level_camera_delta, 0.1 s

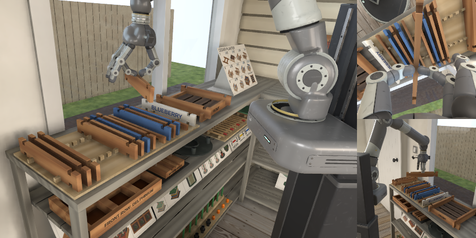R -132 218 898, -5 100 -2, -90 -5 -44, 5, tips 0 -16 159, 30 96 176, 0 12 160, -30 95 176. Base. Camera 448, 2 39 92, 100 -6 0

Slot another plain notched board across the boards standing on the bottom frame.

R513485514500529499495t500506496i500501500m500490494r500500500 B500500500
